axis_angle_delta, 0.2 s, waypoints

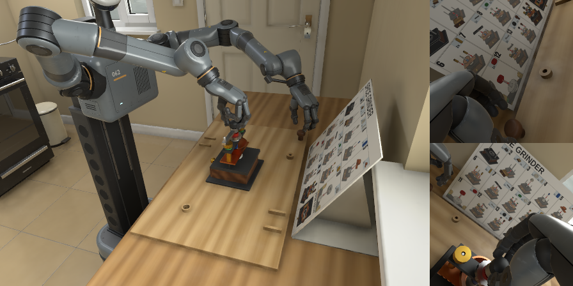R 600 -79 189, 0 -1 -100, 98 19 0, 21, tips 16 28 124, 25 65 125, 6 66 125, -13 40 66. L 714 194 75, 0 0 -100, -87 49 0, 41, tips 16 -18 124, 26 -76 125, 6 -76 125, -13 -40 66. Base. Camera 1003 -778 610, -48 71 -52, 85 53 -7

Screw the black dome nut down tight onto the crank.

right position: 0.1 0.1 0.0; rotation: 0.00 -0.02 -1.00 39.0; gripper: 0.3; thumb: 0.5 3.5 -1.6; index: -0.2 -2.1 -0.7; middle: 0.0 -1.9 -0.8; ring: 0.0 0.0 -0.7
left position: 0.0 0.1 0.1; rotation: 0.20 -0.38 0.90 0.7; gripper: 4.2; thumb: 0.0 0.0 0.0; index: 0.0 0.0 0.0; middle: 0.0 -0.1 0.0; ring: 0.0 0.0 0.0
base: 0.0 0.0 -0.1
